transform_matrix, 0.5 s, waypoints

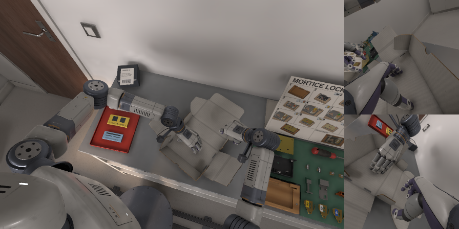R 616 -146 98, 11 0 -99, 4 100 0, 36, tips 15 13 124, 15 85 125, 6 44 74, -10 40 66, -21 40 60. L 482 -12 16, 0 -1 -100, -9 100 -1, 87, tips 15 5 125, 21 -95 126, 4 -99 125, -12 -99 121, -28 -99 105. Base. Camera 246 -159 946, 31 31 -90, 65 -76 -4
right matrix: -0.993 0.037 0.109 0.616 0.038 0.999 0.000 -0.146 -0.109 0.004 -0.994 0.098; gripper: 0.036; thumb: 0.015 0.013 0.124; index: 0.015 0.085 0.125; middle: 0.006 0.044 0.074; ring: -0.010 0.040 0.066; little: -0.021 0.040 0.060
left matrix: -0.996 -0.095 0.005 0.482 -0.095 0.995 -0.012 -0.012 -0.003 -0.012 -1.000 0.016; gripper: 0.087; thumb: 0.015 0.005 0.125; index: 0.021 -0.095 0.126; middle: 0.004 -0.099 0.125; ring: -0.012 -0.099 0.121; little: -0.028 -0.099 0.105
base: 0.000 0.000 0.000

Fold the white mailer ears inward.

right matrix: -0.992 0.059 0.110 0.617 0.059 0.998 0.003 -0.146 -0.109 0.010 -0.994 0.075; gripper: 0.025; thumb: 0.015 0.020 0.124; index: 0.015 0.074 0.126; middle: 0.006 0.044 0.075; little: -0.021 0.039 0.059
left matrix: -0.995 -0.101 -0.003 0.480 -0.100 0.995 -0.009 -0.008 0.004 -0.008 -1.000 0.002; gripper: 0.073; thumb: 0.015 0.000 0.126; index: 0.021 -0.096 0.126; middle: 0.004 -0.097 0.126
